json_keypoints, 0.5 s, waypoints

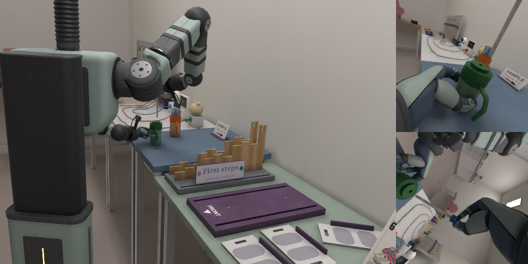R 564 -169 239, 92 8 -39, -8 100 3, 0, tips 13 32 104, 14 48 105, 5 38 53, -9 36 47. L 567 -160 45, 37 -86 -34, -92 -39 0, 47, tips 12 -9 104, 20 -69 105, 5 -69 105, -9 -36 47. Base. Camera -948 -432 516, 96 5 -28, 7 -100 5
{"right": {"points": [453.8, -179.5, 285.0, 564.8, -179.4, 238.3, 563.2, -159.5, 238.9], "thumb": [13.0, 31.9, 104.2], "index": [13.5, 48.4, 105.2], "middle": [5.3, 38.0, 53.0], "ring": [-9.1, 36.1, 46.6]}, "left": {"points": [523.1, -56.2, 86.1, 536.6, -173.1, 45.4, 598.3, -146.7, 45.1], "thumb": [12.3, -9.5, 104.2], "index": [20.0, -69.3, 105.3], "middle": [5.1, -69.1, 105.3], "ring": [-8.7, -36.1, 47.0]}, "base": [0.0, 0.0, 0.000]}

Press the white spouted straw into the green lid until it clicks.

{"right": {"points": [454.3, -179.8, 270.8, 565.9, -178.7, 225.6, 564.0, -158.8, 225.9], "thumb": [13.8, 43.2, 100.4], "index": [15.3, 37.2, 101.2], "middle": [5.3, 38.1, 52.9], "ring": [-9.1, 36.1, 46.5]}, "left": {"points": [522.9, -56.0, 86.3, 543.5, -170.1, 45.7, 591.1, -149.6, 45.4], "thumb": [15.6, -39.5, 97.2], "index": [18.8, -54.4, 103.3], "middle": [4.6, -54.3, 101.1], "ring": [-8.6, -35.6, 47.3]}}
